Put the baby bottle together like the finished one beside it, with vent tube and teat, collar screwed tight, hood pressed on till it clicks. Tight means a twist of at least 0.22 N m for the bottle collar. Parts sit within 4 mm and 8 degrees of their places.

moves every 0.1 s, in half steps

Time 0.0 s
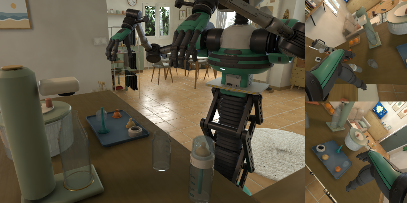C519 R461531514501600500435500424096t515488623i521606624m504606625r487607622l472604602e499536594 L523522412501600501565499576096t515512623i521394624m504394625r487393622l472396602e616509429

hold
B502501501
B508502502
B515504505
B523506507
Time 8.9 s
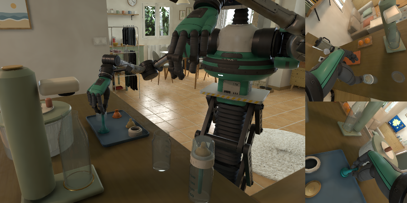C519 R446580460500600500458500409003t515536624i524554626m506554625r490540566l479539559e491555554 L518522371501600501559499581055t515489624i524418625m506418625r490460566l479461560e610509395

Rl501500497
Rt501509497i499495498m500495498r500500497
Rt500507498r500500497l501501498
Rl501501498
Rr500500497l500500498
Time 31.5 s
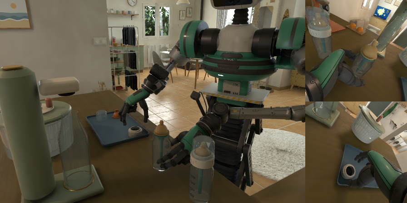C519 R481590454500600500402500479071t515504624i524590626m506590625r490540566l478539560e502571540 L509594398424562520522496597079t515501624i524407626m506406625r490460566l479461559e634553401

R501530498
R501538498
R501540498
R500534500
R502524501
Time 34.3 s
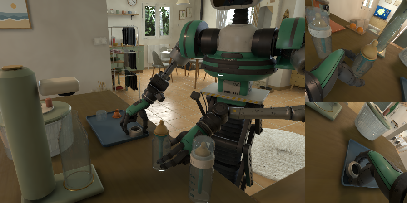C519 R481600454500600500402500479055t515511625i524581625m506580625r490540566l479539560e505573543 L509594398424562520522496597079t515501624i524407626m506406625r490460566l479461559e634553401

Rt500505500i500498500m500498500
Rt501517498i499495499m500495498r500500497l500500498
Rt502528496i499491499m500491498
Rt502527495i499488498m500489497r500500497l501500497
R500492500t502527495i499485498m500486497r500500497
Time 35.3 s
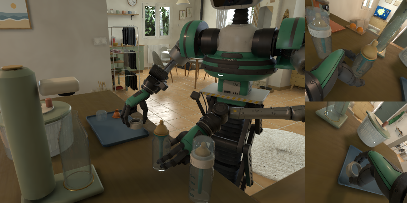C519 R481588452500600500408500461051t515513625i524579625m506579625r490540559l479540554e501570542 L509593398424562520522496597079t515501624i524407626m506406625r490460566l479461559e634553401

R518438463500436500500e464468496 Le498494496
R522448456501430498500l500501499
R520454452500428497500
R522456450498426499500r499501499l500501499
R523456451498426499500
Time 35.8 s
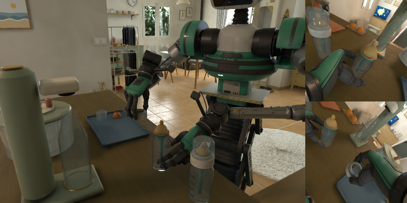C519 R487574441499600500449500414051t515513625i524579625m506579625r490541557l478541552e493563538 L509593398424562520522496598079t515501624i524407626m506406625r490460566l479461559e634552401

R524456450498426499500
R523458449500426497500
R523456449500426497500
R523456449498428499500
R522456450498428499500
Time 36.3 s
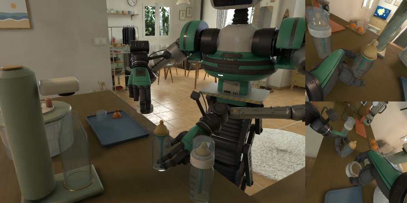C519 R493563428500600500514500401051t515513625i524579625m506579625r490542556l478541551e487557524 L509594398424562520522496598079t515501624i524407626m506406625r490460566l479461559e634552401

R523458451498426499500
R524458450498426499500
R528466442500430500500
R532478435500432500500
R535492425500434500500
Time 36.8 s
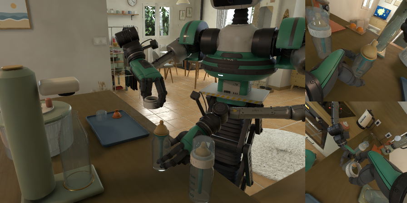C519 R500553413500600500572500430051t515513625i524579625m506579625r490542556l478541551e488547499 L509594398424562520522496598079t515501624i524407626m506406625r490460566l479461559e634552401

R537504423498434499500
R533518434498438499500
R523528451499440502500
R512534474499444502500e527450450
R505538491499450502500e516454466
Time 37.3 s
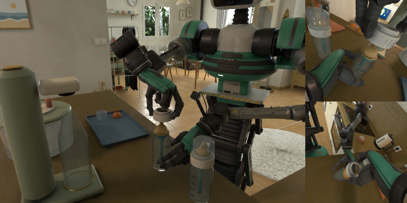C519 R508558398500600500598500480051t515513625i524579625m506579625r490542556l478541551e498534477 L509594398424562520522496598079t515501624i524407626m506406625r490460566l479461559e634552401

R497532500500464500500e511466481
R497522500498476499500e509476487
hold
hold
hold
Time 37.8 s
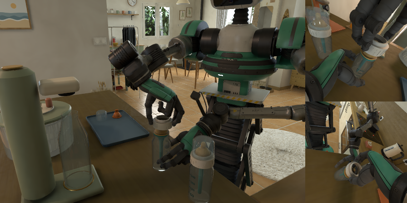C519 R507563398501600500600499499051t515513625i524579625m506579625r490542556l478541551e500528474 L509594398424562520522496597079t515501624i524407626m506406625r490460566l479461559e634552401

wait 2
R499502502
R499506502e494496500
R499508502e493494502
R496508502
R496510502
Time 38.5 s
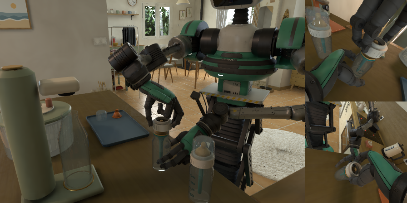C519 R507565398501600500600499499051t515513625i524579625m506579625r490542556l478541551e499528475 L509593398424562520522496597079t515501624i524407626m506406625r490460566l479461559e634552401

R497512503
R499510502
R500510500
R500510500t503527495r500501500l500501500
R502510501
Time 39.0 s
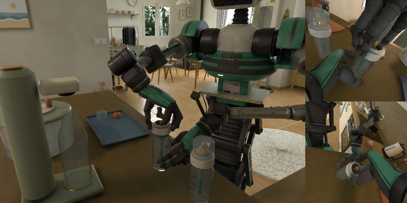C519 R506568398501600500600499499051t515513625i524579625m506579625r490542556l478541551e499529475 L509594398424562520522496597079t515501624i524407626m506406625r490460566l479461559e634552401

R502510501
R499512502
R499512502
R500510500
R500510500
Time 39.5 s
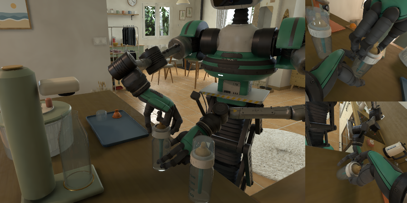C519 R506571398501600500600499499051t516513625i524579625m506579625r490543556l478542551e499530475 L509594398424562520522496597079t515501624i524407626m506406625r490460566l479461559e634552401

R500508500
R500506500
hold
R500506500
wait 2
Rt502534492i498482497m500484496 L497502500t500495500i500504500m500505500
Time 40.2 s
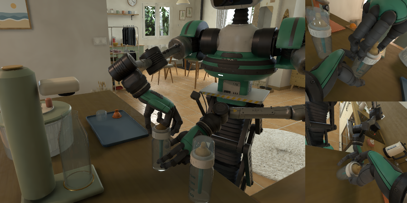C519 R506572398501600500600499499051t516513625i524579625m506579625r490543556l478542551e499531475 L509593398424562520522496597079t515500624i524407626m506406625r490460566l479461559e634552401

Rt502535491m499483496 L494504500
Rt502536491 L493504499502500501500t500495500i500504500m500505500
Ri498481497 L494504498t500495500i500504500m500505500
L496502499t500495500i500504500m500505500
Lt500495500i500504500m500505500
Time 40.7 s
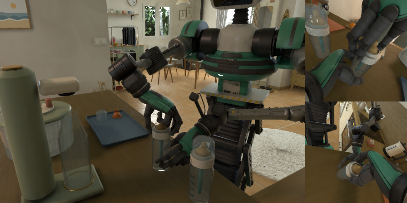C519 R506572398501600500600499499051t516513625i524579625m506578625r490543556l478542551e499531475 L507594398424561520522495597064t515493624i523413626m506414625r490460566l479461559e633553401

Lt500495500i500504500m500505500
Lt500496500i500505500m500505500
Lt500496500i500504500m500500499
R500506500500504500500 Lt500495500i500502500m500503499
R498508499500532500500 Lt501481498i499508499m500509498r500500498l500500498
R498508499500564500500 L500500500t502469494i499515498m500516497r500500497
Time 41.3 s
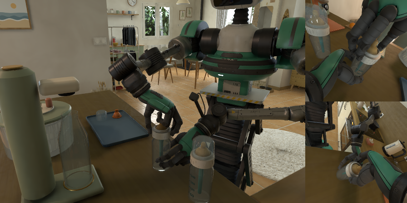C519 R507572398500600499600500490051t516513625i524579625m506578625r490543556l478542551e497533478 L507594398424561520522495597055t515487624i524417626m506418625r490460565l479461559e633553401

R496508502500588500500e444548584 Lt503466492i499517498m500518496r500500497l501500497
R496508502500600500500 Lt503466491i499519497m499519495r500500497
R496508502500606500500 Lr500500497l501499498
R497506500500608500500 Li498519497r500500497l500500498
R497508500500608500500 Lr500500497l500500498
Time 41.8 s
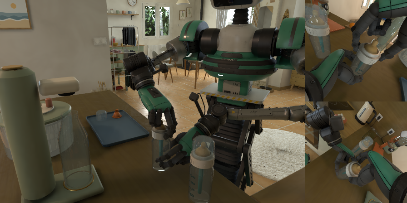C519 R506572398500600500556500417051t516513625i524579625m506579625r490543556l478542551e486542498 L507594398424561520522495597053t515486624i524418625m506418625r490460561l479460555e633553401

R497508503500606500500
R497508503500606500500 Lm500519496r500499497l500499498
R499508502500608500500t501535491
R499506502500608500500
R499508502500608500500 Lt503466491r500499499l500499499
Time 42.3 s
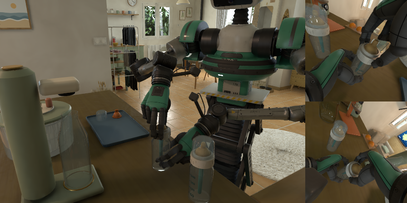C519 R506572399500600499465500406051t515513625i524579625m506579625r490543556l478542551e486545500 L507594399424561520522495597053t515486624i524418625m506419625r490459557l479460552e633553401

R499508502502608501500
R500508503502608501500e550504427
R500508503502608501500e556498422 Lr499499499l500499499
R502508501502606501500e552480424
R504508501503592500500e523426430
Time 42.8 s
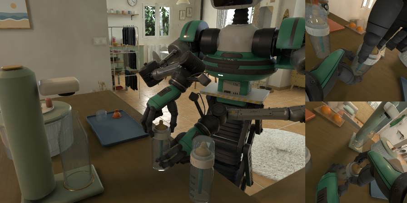C519 R506572399500600499403500475051t514513624i524579625m506579625r490543556l478542551e498545483 L507594399424561520522495597053t515486624i524418625m506419625r490458556l478458551e633553401

R502508501503578500500e504388443
R499508502503572500500e512390452
R500506503501574498500e532410451
R502506501501576498500e546430452
R502506501501552498500
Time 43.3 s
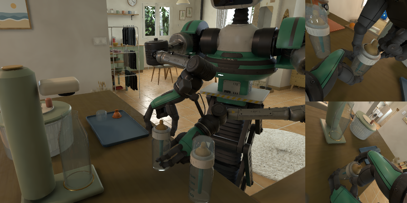C519 R506572399499600500409499542050t514513624i524579625m506579625r490543556l478542551e504520469 L507594399424561520522495597053t515487624i524419625m506419625r490458556l478458551e633553401

R502504501501522498500
hold
hold
R500500500500500500500t504535491m501483495
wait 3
R500504500t504532493i498483497m499484496
R502506501t501515498i499492499m500493499
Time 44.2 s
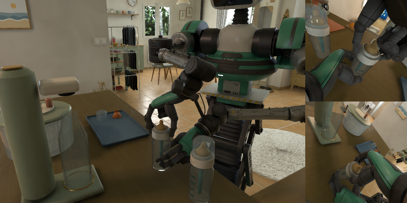C519 R506572399499600500414499550051t514513625i524579625m507579625r490543556l478542551e506519468 L507594398424561520522495597053t515487624i524419625m506419625r490458556l478458551e633553401

R502506501t500499500i500501500m501500500e499492502
R500506500501494498500i500501500m500501500e497484500
R500506500501468498500t500499500i500502500m500502500e478478513
R500502500498438499500t500499500i500502500m500502500
R498498499498414499500t500497500i500503500m500504500
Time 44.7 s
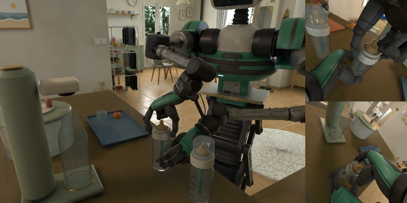C519 R506573399499600501407499537056t515510624i524582625m507581625r490543556l478542551e501515471 L507594398424561520522495597053t516487624i524419625m506420625r490458556l478458551e633553401

R497496500500400500500t500494500i500506500m500507500r500499502l501498503e434472562
R499498502500394500500t500496500i499504500m499504500r500498506l500499503
R500498500500394500500t500499500r500500505l500499504
R498498499500396500500r500499503l500500503
R498498499498396499500t500501500r500500502l500500503
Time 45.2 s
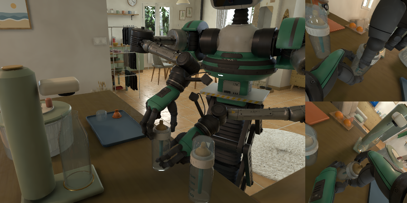C519 R506573399499600501420500440066t515506624i524587626m506587625r490541562l478541556e485511488 L507594398424561520522495597053t516487624i524419625m506420625r490458556l478458551e633553401

R498498499498394499500r500500502
R497500500498396499500r500500502e468502565
R497498500498404499500r500500502l501500501
R497498497498412499500r500500502
R498500496498416499500r500500502l501499501
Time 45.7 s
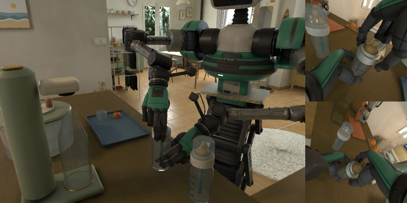C519 R506573399499600500498500400065t515507624i524587626m506587625r490541565l478541558e478512503 L507594398424561520522495597053t516487624i524419625m506420625r490458556l478458551e633553401

R498500496498418499500i500499500r500499501
R497500497498420499500
R498500499500412500500l500499501
R500500500500404500500
R503500500500398500500
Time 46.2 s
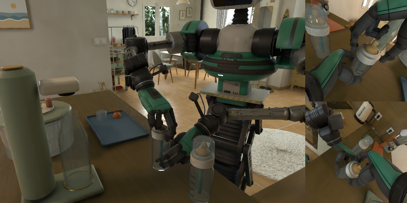C519 R506573399500600500569500428065t515507624i524586626m506587625r490540566l479539560e480520497 L507594398424561520522495597053t516487624i524419625m506420625r490458556l478458551e633553401

R503502500500396500500
R504502498500402500500
R503500500500414500500
R502498501502444501500
hold
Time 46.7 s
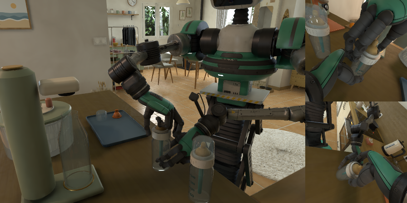C519 R507573398502600500600498497065t515507624i524586626m506587625r490540566l478539560e495523477 L507594398424561520522495597053t516487624i524419625m506420625r490458556l478458551e633553401

R499500502500496503500
hold
hold
Rt500501500i500499500m500498500
Rt500504500i500496500m500495500
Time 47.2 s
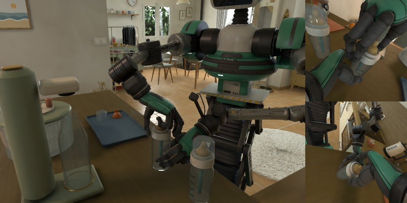C519 R507573398501600500600499499064t515507624i524586625m506586625r490540566l478539560e496522476 L507594398424561520522495597053t516487624i524419625m506420625r490458556l478458551e633553401

Ri500495500m500495500
Rt500504500i500495500m500495500
Rt500504500i500495500m500495500
Rt500499500i500499500m500495500
Rt500502500i500499500m500499500
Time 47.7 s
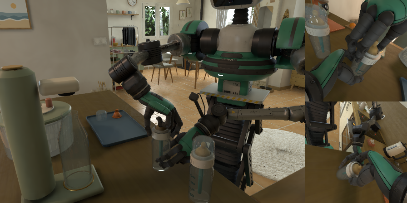C519 R507573398501600500600499499055t515509625i524580626m506579626r490540566l478539560e496522476 L507594398424561520522495597053t516487624i524419625m506420625r490458556l478458551e633553401

Rt501517498i499493499m500494498r500500498l500500498
Rt502530495i499486498m500488497r500500497l501500497
Rt503535492i499483497m500484495r500500497
R500498500500502500500i499483497r500500497l501501497
R498498499500526500500t503535491i498480496m500482495r500500497e474498528
R498498499500556500500r500500497l500501498
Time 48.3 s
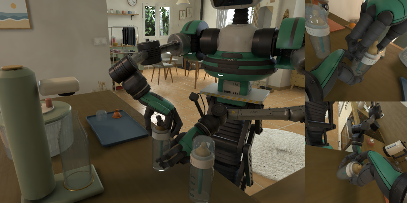C519 R507573398500600500600500492051t515513624i524579625m506579625r490540561l479540555e494522478 L507594398424561520522495597053t516487624i524419625m506420625r490458556l478458551e633553401

R497498500500582500500r500500497l500500498
R497498503498598499500e434494596 Lt501464491m500517497r500499500
R497498503498602499500r500501498l500501498
R499498502498600499500
R500498500498594499500
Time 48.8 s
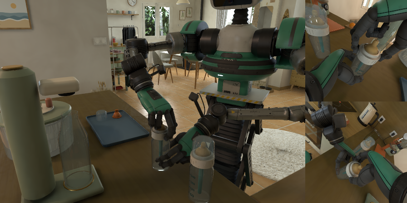C519 R506573399500600500561500421051t515513624i524579625m507578625r490541558l478541552e480520499 L507594398424561520522495597053t516487624i524419625m507419626r490457556l478458551e633553401

R501496498497588500500m499482495r500501499l500501499
R503496500498584499500
R502496501498584499500
R500496500500586500500r499501499l500500499
R501498498500594500500
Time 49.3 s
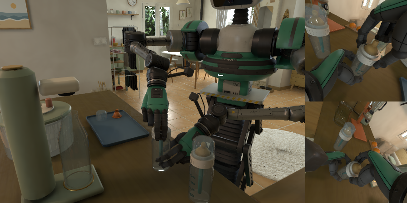C519 R506574399500600500488500401050t515513624i524579625m506578625r490542557l478542551e478513502 L507594398424561520522495597053t515487624i524419625m507419626r490457556l478458551e633553401

R501498498500602500500
R500498500500606500500e532496435
R500498500500606500500
R500498500502608501500
R502500501503608500500e559510419
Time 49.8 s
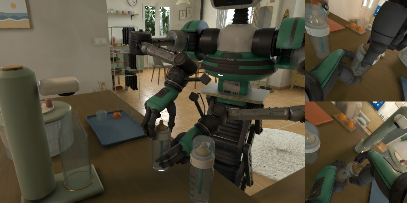C519 R506574399500600499413500451050t515513624i524579625m506578625r490542556l478542551e486514487 L507594398424561520522495597053t515487624i524419625m507419626r490457556l478458551e633553401

R503498503503608500500
R503498503502608501500
R503500503503600500500e570504436
R503500503501590498500e568486442 Lt503465491m499518496
R504498501501562498500
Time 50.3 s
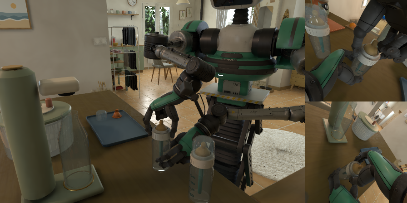C519 R506574399499600500408499539050t514513624i524579625m506578625r490542556l478542551e503515469 L507594398424561520522495597053t515487624i524419625m507419626r490457556l478458551e633553401

R503498500500528500500e523494485
hold
Rt505536491r500501499
R500500503501500498500t505534492i498482497m500483496
Rt502517498i499491499m500492498
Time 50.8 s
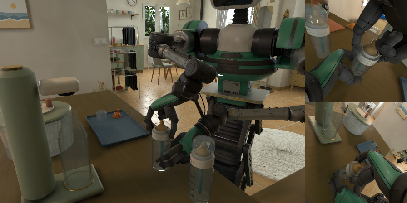C519 R506574399499600501414499550051t516513624i524579625m506578625r490543556l478542551e506514467 L507594398424561520522495597053t515487624i524419625m506419626r490457556l478458551e633553401

R500498500500502500500t499500500i499500500m500501500r500499501
Rt499499500i500501500
Rt499499500i500501500m500502500
R500500500500478500500t499499500i500502500m500502500
R500500500500448500500t499498500i500503500m500503500
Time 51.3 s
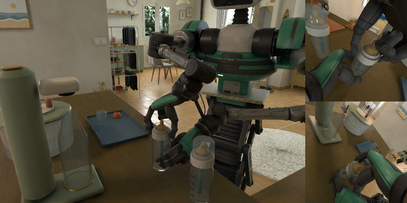C519 R506574399499600501411499546056t515510625i524582625m506581625r490542556l478542551e505514468 L507594398424561520522495597053t515487624i524419625m506419626r490457556l478458551e633553401

R500498500500420500500t500494500i500507500m500507500r500499504l500499501
R497496500498404499500t500496500i500505500l501498505e435468558
R497498500498398499500t501499500i500501500m500502500l501499504
R500498500500396500500r500499505l501499506
R500500500500394500500e442488574 Lt504464491
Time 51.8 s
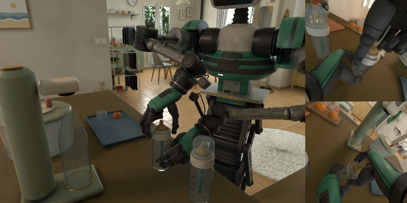C519 R506574399499600500407499464065t515506625i524586625m506586625r490540562l479540556e490508482 L507594398424561520522495597053t515487624i524419625m506419626r490457556l478458551e633553401

R500498500500394500500r500500504l500499504
R497498500500394500500r500500502e455498574
R498496499498396499500
R498498499498402499500t500501500e473504556
R498498499498410499500e484496537
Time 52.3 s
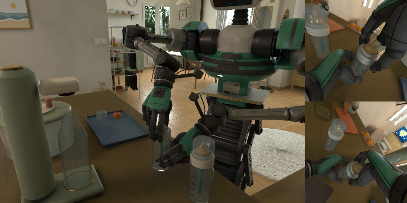C519 R506574399499600500475500403064t515507625i524586625m506586625r490540566l478539560e479508500 L507594398424561520522495597053t516487624i524419625m506419626r490457556l478458551e633553401

R497498497498418499500
R495500496498422499500
R497500497498422499500
R497500497500418500500e506558484
R498502499500410500500
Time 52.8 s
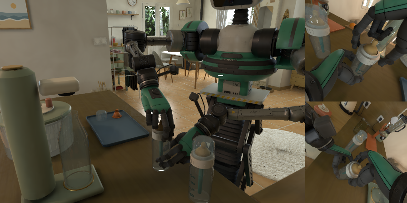C519 R506573398500600500547500412064t515507625i524586625m506586625r490540566l478539560e478515501 L507594398424561520522495597053t516487624i524419625m506419626r490457556l478458551e633553401

R500504500500402500500
R503502500500396500500
R503500500500396500500
R503500500500406500500
R503500500500426500500
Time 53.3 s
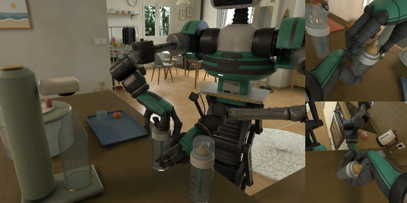C519 R506573398501600499598498481064t515507625i524586625m506586625r490540566l478539560e490523482 L507594398424561520522495597053t516487624i524419625m506419626r490457556l478458551e633553401

R502498501500458503500
hold
hold
hold
R500500500500500500500
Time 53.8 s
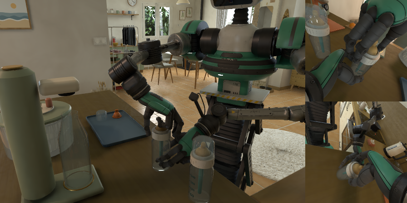C519 R506573399501600499600499499064t515507625i524586625m506586625r490540566l478539560e496522476 L507594398424561520522495597053t516487624i524419625m506419626r490457556l478458551e633553401

R501500498i499499500m500499500
Rt500504500i499495500m500495500
hold
Rt500504500i500495500m500495500
Rt500504500i500495500m500495500
